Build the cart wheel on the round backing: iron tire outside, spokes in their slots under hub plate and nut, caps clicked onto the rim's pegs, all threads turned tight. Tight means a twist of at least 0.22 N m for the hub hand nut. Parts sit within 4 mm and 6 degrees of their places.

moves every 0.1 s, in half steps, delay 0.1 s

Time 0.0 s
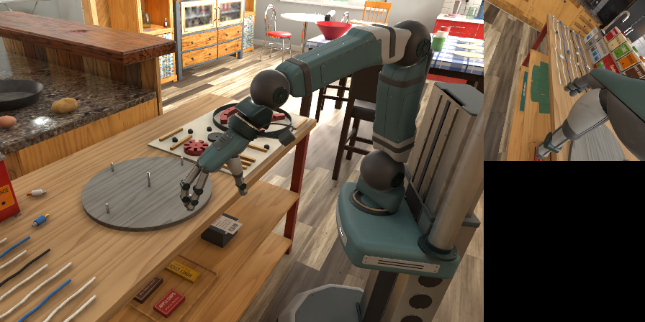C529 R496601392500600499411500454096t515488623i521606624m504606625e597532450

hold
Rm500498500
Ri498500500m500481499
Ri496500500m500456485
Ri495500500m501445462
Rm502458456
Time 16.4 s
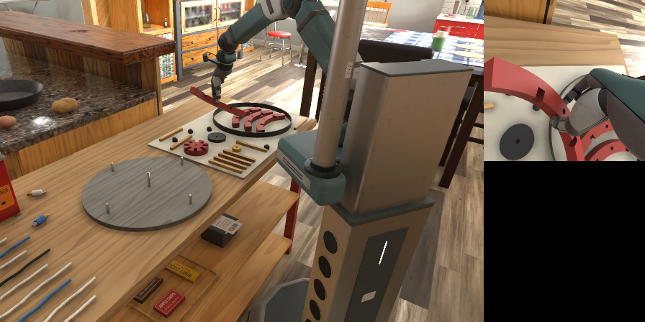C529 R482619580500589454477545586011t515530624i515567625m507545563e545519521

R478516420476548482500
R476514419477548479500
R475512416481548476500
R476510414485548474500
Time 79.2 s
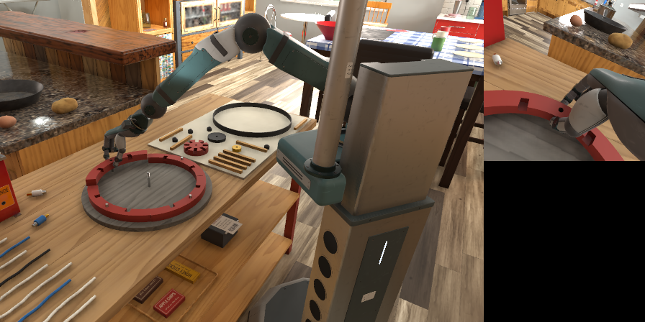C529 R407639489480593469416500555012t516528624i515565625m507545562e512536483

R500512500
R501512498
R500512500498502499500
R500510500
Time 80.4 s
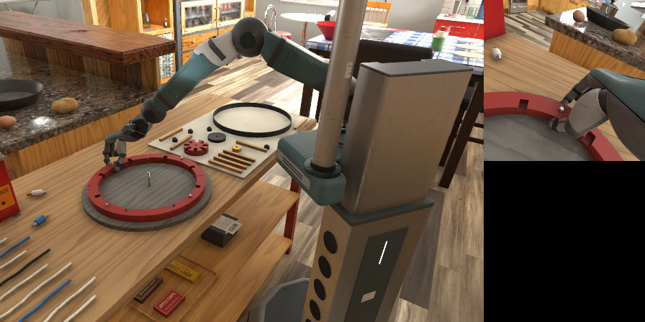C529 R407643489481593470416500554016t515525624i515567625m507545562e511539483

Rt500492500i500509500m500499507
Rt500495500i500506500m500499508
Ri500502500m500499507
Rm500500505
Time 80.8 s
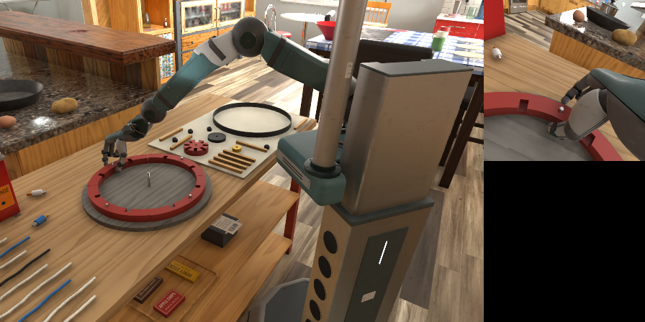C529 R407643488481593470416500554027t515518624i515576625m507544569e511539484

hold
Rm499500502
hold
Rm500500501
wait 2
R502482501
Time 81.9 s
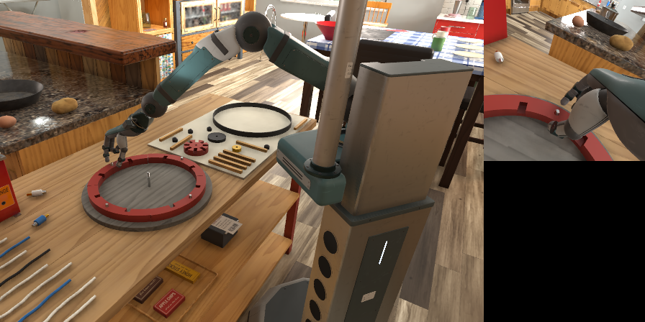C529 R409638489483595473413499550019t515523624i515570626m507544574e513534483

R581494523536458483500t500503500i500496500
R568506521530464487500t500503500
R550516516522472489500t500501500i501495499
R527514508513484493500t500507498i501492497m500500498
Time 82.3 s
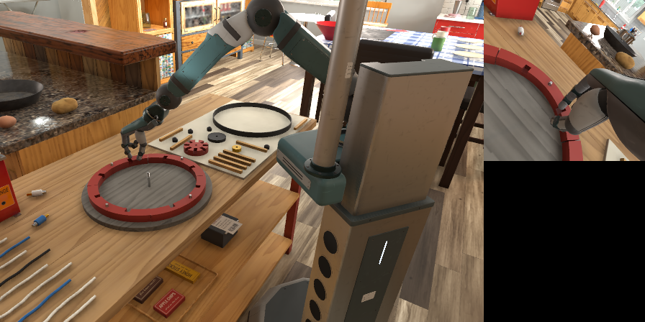C529 R425636495496600493403498525007t515531624i515562626m507544574e520525485

R510508503t500501500i500501500m499500500
R502512501m500500501
R499520502m500500501
R498518504
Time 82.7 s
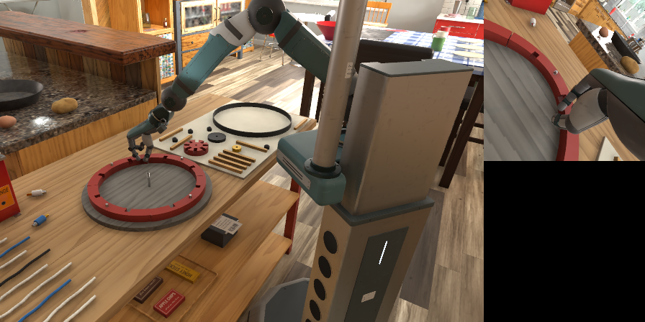C529 R428639496499600499402500518003t515533624i516560625m506544574e520525485

R497506505
R497500505
R499500506
R500500504
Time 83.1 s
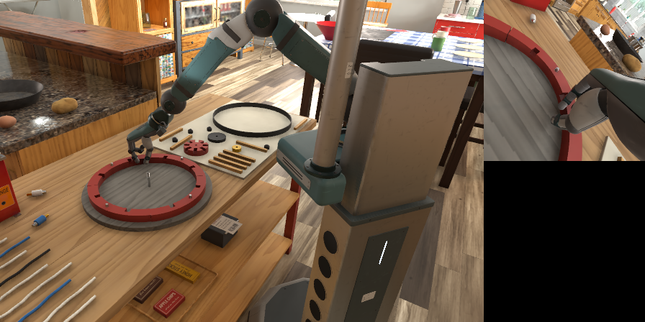C529 R428641497500600499402500518005t515532624i516561626m506544574e519526485

R499500502500500500500
hold
hold
hold
R503492499
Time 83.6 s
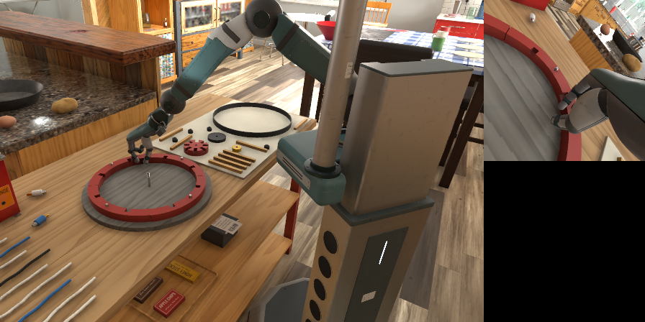C529 R428641497500600499402500518005t515532624i516561626m506544574e519527486

R504482497
R502468496
R502458501t500497500i500503500
R509448516500502500500
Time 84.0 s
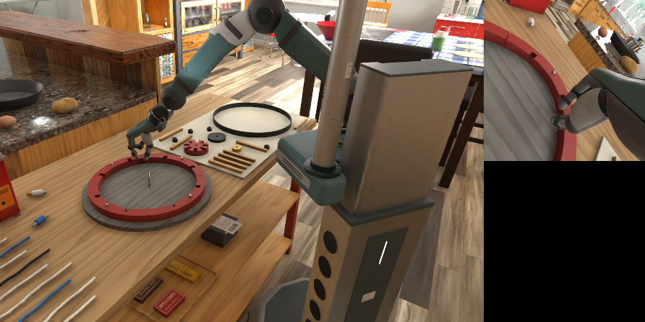C529 R428637497499600499402500518005t515532624i516561626m506544574e520524485

R519444540500508500500
R536462572500514500500
R550486600500518500500
R555500614501522498500
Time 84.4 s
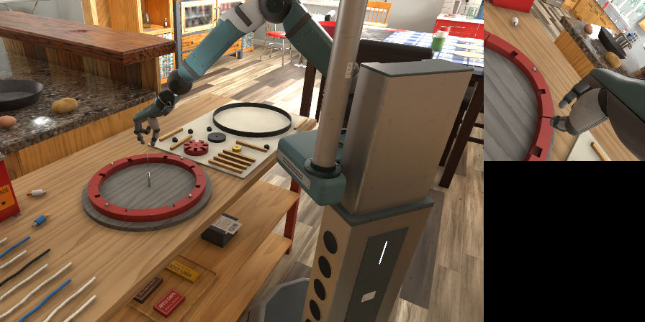C529 R434628507499600499403499525009t515530624i516564626m506544574e526518488

R557500617501524498500
R557500617500524500500
R559500618500524500500
R559500618501524498500
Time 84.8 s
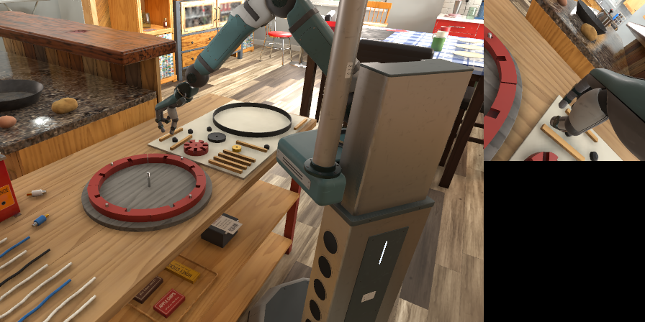C529 R445628531499600499409500541009t515530624i516564626m506544574e532515496

R559500618501522498500
R559500618502522501500
R559500618502524501500
R561500619500524500500
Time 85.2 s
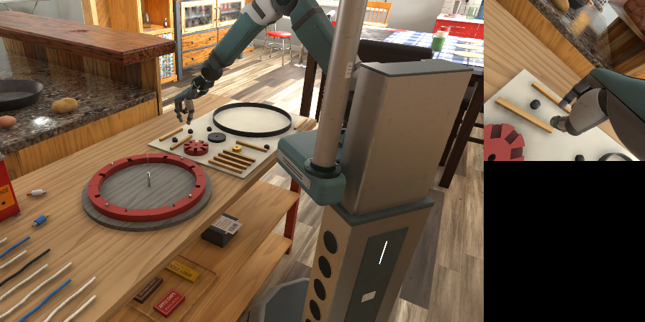C529 R457628555499600500417499556009t515530624i516564626m506544574e537515505

R559500618501522498500
R559500618501522498500
R560500616500522500500
R562498617502522501500
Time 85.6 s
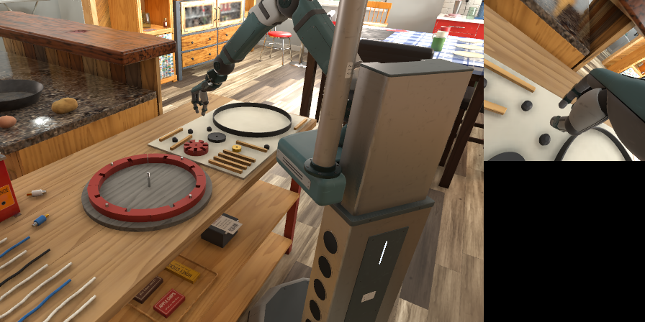C529 R469628579500600499428500569009t515529624i516564626m506544574e541518515

R560500616502520501500
R559500618501520498500
R560500616501518498500
R560500616502518501500
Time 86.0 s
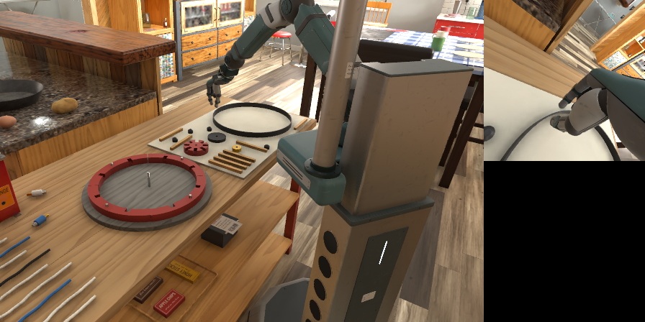C529 R481628604500600499439501579009t515529624i516564626m506544574e545523525

R561500615502518501500
R560500616500518500500
R560500616500516500500
R559500614502516501500
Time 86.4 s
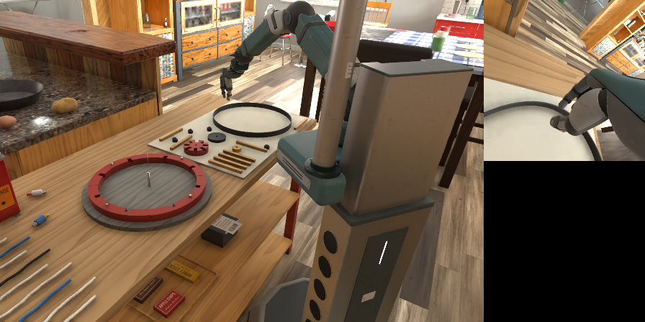C529 R493628628500600499450501587009t515529624i516564626m506544574e549532536

R556504607502514501500
R541522576502510501500
R525542543
R509544516
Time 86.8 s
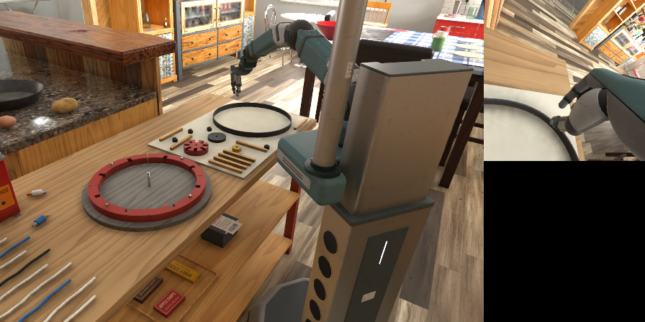C529 R502631646500600499458501591009t515529624i516564626m506544574e553546546

R503536506502500501500
R501520503
hold
R501500498500500500500
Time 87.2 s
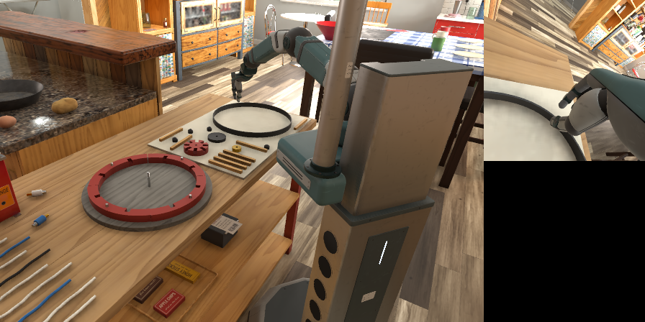C529 R503637648500600500458500591009t515529624i516564626m506544574e552552548

hold
hold
hold
R500512500
R500524500
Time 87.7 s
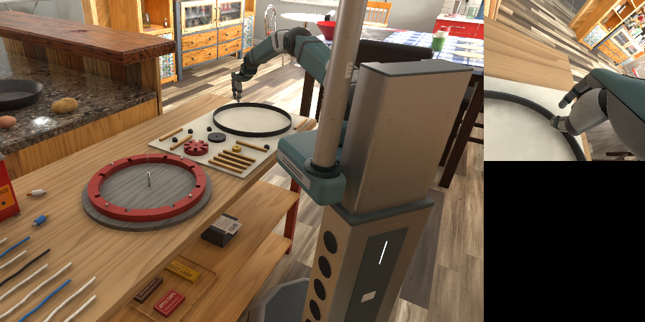C529 R503637648500600500458500591009t515529624i516564626m506544574e553552548

R500530500
R500528500
R500522500
R500516500
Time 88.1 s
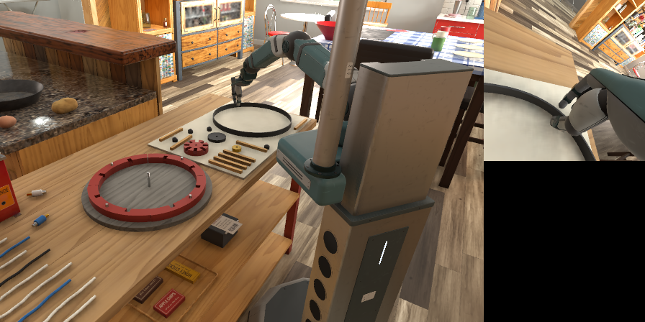C529 R503643648500600500458500591009t515529624i516564626m506544574e552555549

hold
hold
R502500501t500505500i500495500
hold
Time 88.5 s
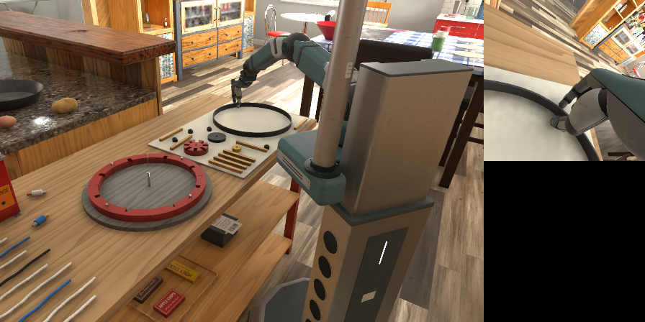C529 R503645648500600500458500591009t515530624i516564626m506544574e552557550

Rt500505500i500494500
Rt500504500i501494500
Rt500504500i501494500
Rt500504500i501494500
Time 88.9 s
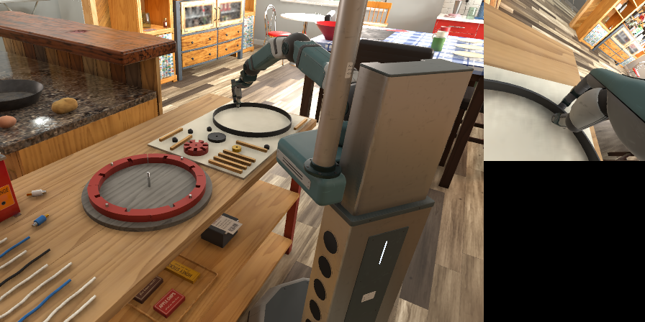C529 R503645648500600500458500591000t515536624i516557626m506544574e552557550

Rt500504500i501495499
Rt500504500i500499499
hold
Rt501514494i503482493m500500499
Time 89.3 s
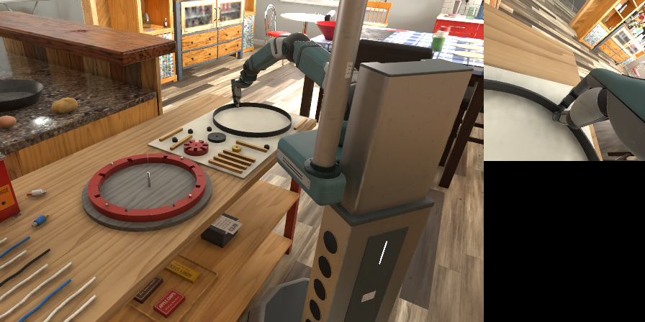C529 R503645648500600500458500591000t515539625i516555626m506544574e552557550

Rt503528485i506467483m500500497
Rt506538476i508457472
Rm500500497
Ri507461474m500500497
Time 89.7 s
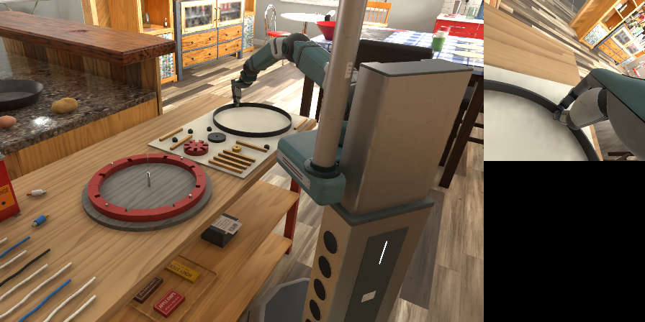C529 R503645648500600500458500591000t516540624i517551625m506544572e552557550

Rm500500497
Ri509461473m500500497
R501498498
Rm500500497
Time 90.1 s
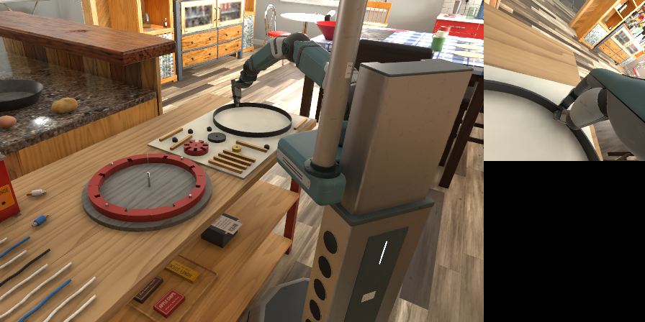C529 R503645648500600500459500591000t515541624i517551625m506544568e552557550

hold
Rt506538477m500500497
hold
R500488500502500501500
R501474498505500503500m500501498
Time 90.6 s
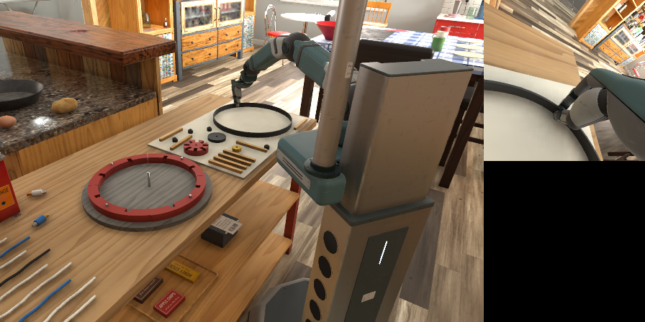C529 R503645648500600500459500591000t515541624i517551625m506544564e552557550

R503454495513500505500
R502436492519500508500
R505418487524500511500
R508404481527500513500
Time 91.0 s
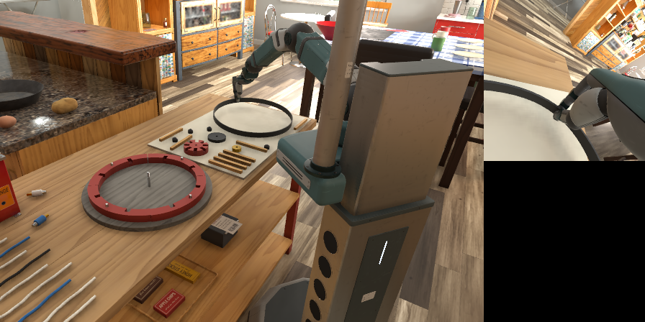C529 R503637647496600509459490591000t515540624i517551625m506545563e553547547

R511396476531500514500
R513396471534500514500
R517400464534500514500
R518402458531500514500
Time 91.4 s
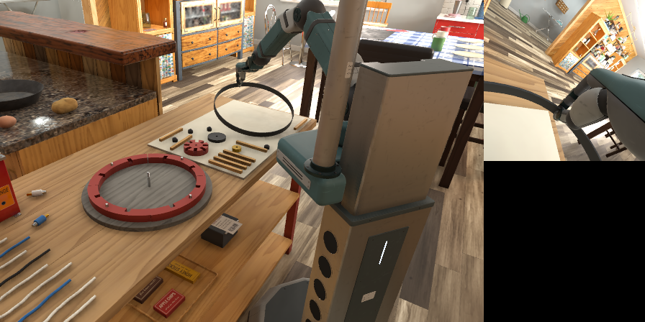C529 R505616644486594531461466585000t515540624i517551625m506545563e558527537

R521404452533500515500
R522408446533500515500
R525416441529500513500
R527418437526500512500
